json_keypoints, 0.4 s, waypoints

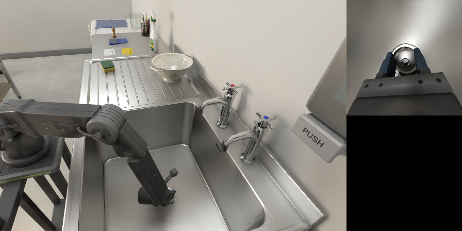R 442 -125 35, 50 39 -78, 62 -79 0, 45. Camera 318 -528 803, 25 73 -64, 96 -29 4
{"arm": {"points": [382.3, -171.3, 128.0, 422.1, -99.3, 34.8, 461.9, -150.2, 34.8]}}

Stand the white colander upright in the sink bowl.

{"arm": {"points": [401.7, -144.3, 201.2, 426.8, -69.2, 105.4, 478.5, -108.2, 110.4]}}
